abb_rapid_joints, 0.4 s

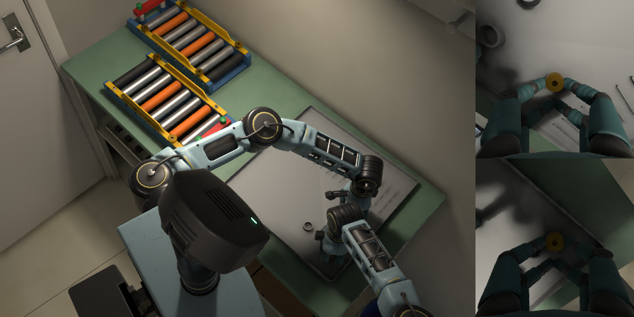R joints 79 12 -103 87 80 -74 -156, 433 10 27, 0 0 -100, -60 -80 0, 21, tips 19 -18 130, 19 18 131, -19 5 126, -19 -8 127. L joints 88 10 -117 58 -77 66 110, 560 76 27, 0 0 -100, 45 89 0, 21, tips 19 18 130, 19 -19 131, -19 -7 127, -19 6 127. Torso joints 725. Base. Camera -30 -252 1264, 28 44 -85, 85 -53 0
T_ROB_R: MoveAbsJ [79.4,12.2,-103.4,86.8,79.9,-74.2,-155.8], vmax, fine, tool0;
T_ROB_R: g_MoveTo 20.6;
T_ROB_R: Set_thumb [18.5,-18.3,130.4];
T_ROB_R: Set_index [18.6,18.5,130.7];
T_ROB_R: Set_middle [-18.6,5.2,126.4];
T_ROB_R: Set_ring [-18.6,-7.8,126.8];
T_ROB_L: MoveAbsJ [87.5,9.8,-116.9,58.3,-77.4,65.5,109.6], vmax, fine, tool0;
T_ROB_L: g_MoveTo 20.5;
T_ROB_L: Set_thumb [18.9,18.2,130.5];
T_ROB_L: Set_index [18.6,-18.5,130.8];
T_ROB_L: Set_middle [-18.6,-6.9,126.7];
T_ROB_L: Set_ring [-18.6,6.2,126.7];
Set_torso [725.3];
Set_base [0.0,0.0,0.0];

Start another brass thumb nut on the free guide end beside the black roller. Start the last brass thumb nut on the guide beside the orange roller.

T_ROB_R: MoveAbsJ [85.9,17.5,-97.3,88.7,86.1,-81.4,-139.2], vmax, fine, tool0;
T_ROB_R: g_MoveTo 6.0;
T_ROB_R: Set_thumb [18.5,-7.9,127.3];
T_ROB_R: Set_index [18.6,2.3,124.5];
T_ROB_R: Set_middle [-18.6,1.7,124.9];
T_ROB_R: Set_ring [-18.6,-4.4,125.4];
T_ROB_L: MoveAbsJ [96.6,17.5,-113.4,70.1,-76.5,72.4,90.0], vmax, fine, tool0;
T_ROB_L: g_MoveTo 5.5;
T_ROB_L: Set_thumb [18.9,7.4,126.8];
T_ROB_L: Set_index [18.6,-1.1,124.2];
T_ROB_L: Set_middle [-18.6,-4.2,125.4];
T_ROB_L: Set_ring [-18.6,2.4,125.2];
Set_base [-0.1,0.0,0.0];
